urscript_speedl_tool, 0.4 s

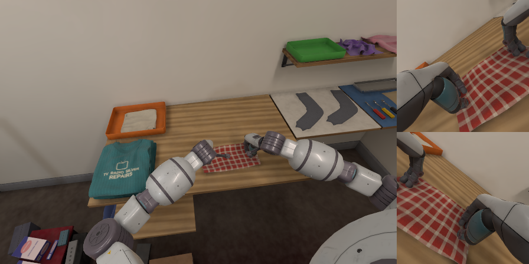R 216 856 685, -1 100 8, -23 -8 97, 12, tips 22 43 153, 30 75 155, 6 75 154. L -3 857 656, 0 100 7, 4 7 -100, 13, tips 21 -42 153, 30 -75 154, 6 -76 154. Base. Camera 1660, -5 71 71, 100 6 0

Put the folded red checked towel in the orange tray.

speedl(in_tool([0.008, -0.051, -0.003, 0.00, 0.00, 0.00]), a=5) # right
rq_move(217) # right
set_thumb([-0.001, -0.003, 0.000]) # right
set_index([0.000, 0.000, 0.000]) # right
set_middle([0.000, 0.000, 0.000]) # right
speedl(in_tool([0.004, 0.048, -0.002, 0.00, 0.00, 0.00]), a=5) # left
rq_move(216) # left
set_thumb([0.002, 0.003, 0.000]) # left
set_index([0.000, 0.000, 0.000]) # left
set_middle([0.000, 0.000, 0.000]) # left
set_base([0.000, 0.000, 0.000])
